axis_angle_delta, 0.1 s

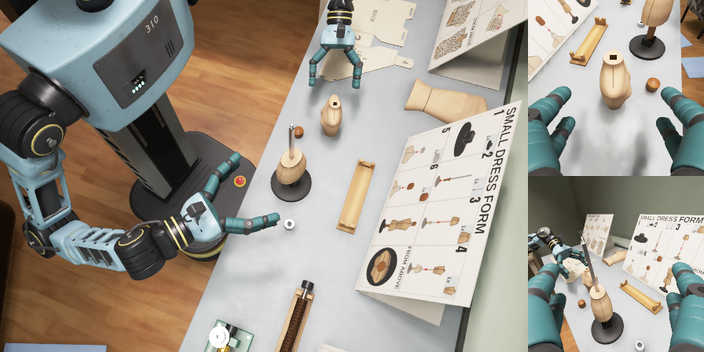R 425 -92 267, 38 91 -12, 91 -40 -13, 112, tips 19 -66 131, 19 66 131, -19 66 131, -19 -66 131. L 384 299 109, 39 -70 -59, -88 -48 0, 92, tips 19 54 131, 19 -54 131, -19 -54 131, -19 54 131. Base. Camera 625 -276 961, -26 29 -92, 82 57 -6

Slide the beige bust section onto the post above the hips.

left position: 0.3 -0.4 -0.4; gripper: 8.6; thumb: 0.0 -0.5 0.0; index: 0.0 0.5 0.0; middle: 0.0 0.5 0.0; ring: 0.0 -0.4 0.0
base: 0.0 0.0 0.0
